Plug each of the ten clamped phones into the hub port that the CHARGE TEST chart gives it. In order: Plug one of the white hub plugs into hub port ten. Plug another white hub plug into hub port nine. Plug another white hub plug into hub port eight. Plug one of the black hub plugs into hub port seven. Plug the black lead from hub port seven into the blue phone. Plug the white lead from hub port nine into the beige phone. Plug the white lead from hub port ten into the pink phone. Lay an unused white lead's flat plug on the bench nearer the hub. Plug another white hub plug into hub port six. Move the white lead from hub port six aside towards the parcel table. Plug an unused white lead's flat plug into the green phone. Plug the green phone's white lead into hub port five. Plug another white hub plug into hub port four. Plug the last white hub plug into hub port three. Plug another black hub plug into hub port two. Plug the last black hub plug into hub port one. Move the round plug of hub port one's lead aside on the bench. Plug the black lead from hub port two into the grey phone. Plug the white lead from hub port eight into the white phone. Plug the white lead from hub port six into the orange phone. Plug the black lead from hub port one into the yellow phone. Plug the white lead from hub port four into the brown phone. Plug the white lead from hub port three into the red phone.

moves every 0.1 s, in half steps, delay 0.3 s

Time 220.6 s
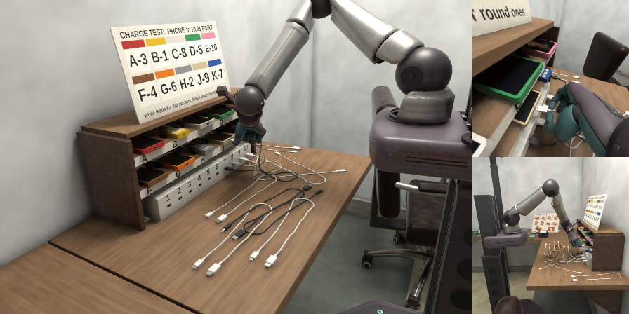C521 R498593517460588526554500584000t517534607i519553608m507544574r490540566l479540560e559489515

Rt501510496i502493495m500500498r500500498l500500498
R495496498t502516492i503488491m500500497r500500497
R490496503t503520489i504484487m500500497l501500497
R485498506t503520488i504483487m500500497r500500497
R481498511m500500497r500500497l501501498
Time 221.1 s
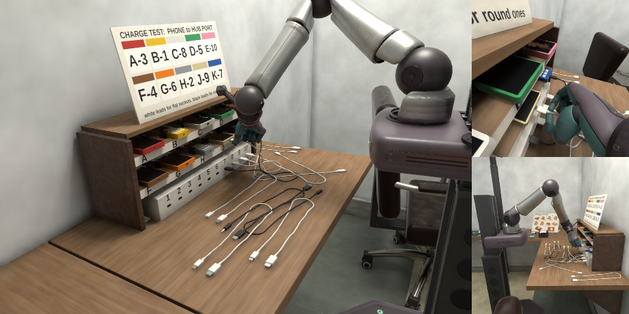C521 R498592517460588526554500584000t518536605i520549606m507544573r490540565l478540559e559489515

R477500512m500500497l501500498
R479502511t502519488i504482486m500500497r500500497l500500498
R484504509m500500497l500500498
Rm500500497r500501497l500500498
Rm500500497l500501498
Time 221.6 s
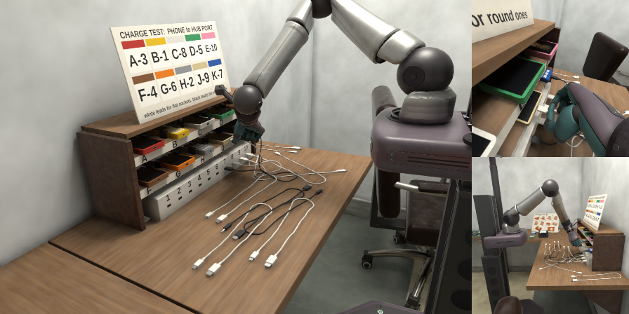C521 R497592517460588526554500584000t518540605i520548606m507544569r490540561l479540555e558489515

Rm500500497l500501498
Rr499501498
Rm500501498l500501499
R498500501r499501499l500501499
Rr500502499
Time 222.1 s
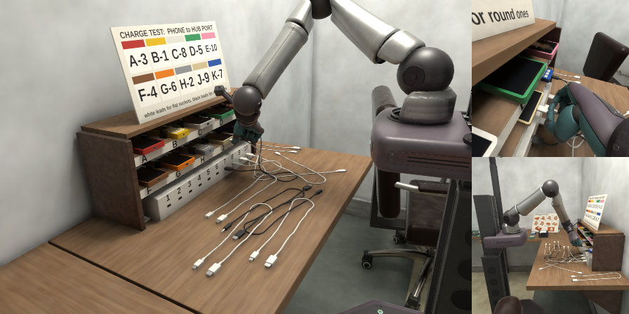C521 R497592517460588526554500584000t518540605i520548606m507544564r490541557l479541552e558490515

hold
Rt503519487
R496500502
R502498499
hold
